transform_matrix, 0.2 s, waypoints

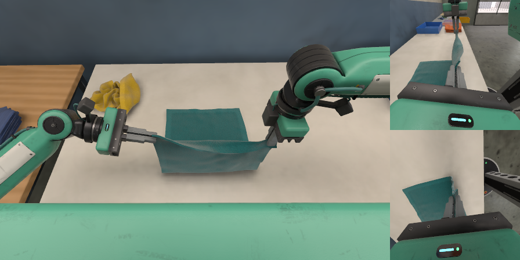R 365 -199 241, -6 0 -100, -100 1 6, 4. L 372 112 241, 0 -95 -30, -98 6 -17, 3. Base. Head 0 57. Camera 124 0 666, 54 0 -84, 0 -100 0
right matrix: -0.006 -0.998 -0.057 0.365 -1.000 0.006 0.001 -0.199 -0.001 0.057 -0.998 0.241; gripper: 0.004
left matrix: -0.179 -0.984 -0.002 0.372 -0.291 0.055 -0.955 0.112 0.940 -0.170 -0.297 0.241; gripper: 0.003
base: 0.000 0.000 0.000
head: -0.002 1.000

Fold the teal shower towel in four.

right matrix: -0.009 -0.998 -0.058 0.395 -1.000 0.009 0.001 -0.199 -0.001 0.058 -0.998 0.241; gripper: 0.000
left matrix: -0.040 -0.999 0.001 0.402 -0.305 0.011 -0.952 0.112 0.952 -0.039 -0.305 0.241; gripper: 0.005
base: 0.000 0.001 0.000
